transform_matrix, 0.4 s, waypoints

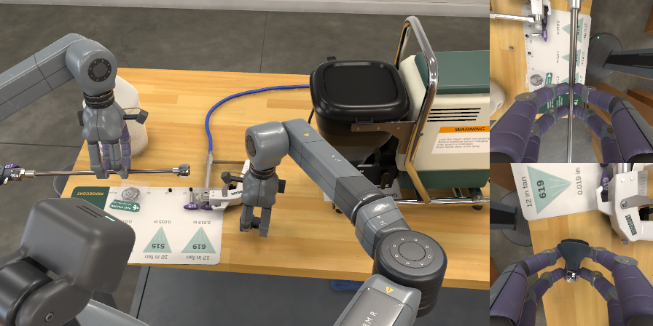R 626 23 49, -10 4 -99, 96 26 -9, 22, tips 22 -19 176, 22 23 175, -22 22 176, -22 -22 176. L 516 325 229, -17 -7 -98, -90 -40 18, 3, tips 22 11 175, 22 -11 175, -22 -12 175, -22 11 175. Camera -63 -275 1090, 61 29 -74, 40 -91 -2
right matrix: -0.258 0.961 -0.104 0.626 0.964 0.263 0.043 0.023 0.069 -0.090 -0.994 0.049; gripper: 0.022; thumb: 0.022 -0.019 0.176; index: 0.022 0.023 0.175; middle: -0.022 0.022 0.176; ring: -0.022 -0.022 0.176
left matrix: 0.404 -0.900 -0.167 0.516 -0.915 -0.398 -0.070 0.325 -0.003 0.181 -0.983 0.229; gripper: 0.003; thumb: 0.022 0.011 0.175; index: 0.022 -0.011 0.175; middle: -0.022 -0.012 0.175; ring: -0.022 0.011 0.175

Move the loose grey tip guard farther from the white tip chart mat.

right matrix: -0.232 0.967 -0.104 0.626 0.970 0.238 0.046 0.023 0.069 -0.091 -0.993 0.054; gripper: 0.007; thumb: 0.022 -0.010 0.173; index: 0.022 0.013 0.172; middle: -0.022 0.009 0.171; ring: -0.022 -0.009 0.171
left matrix: 0.404 -0.899 -0.169 0.516 -0.915 -0.399 -0.063 0.325 -0.011 0.181 -0.984 0.231; gripper: 0.000; thumb: 0.022 -0.019 0.157; index: 0.023 0.030 0.149; middle: -0.021 0.032 0.143; ring: -0.021 -0.029 0.149
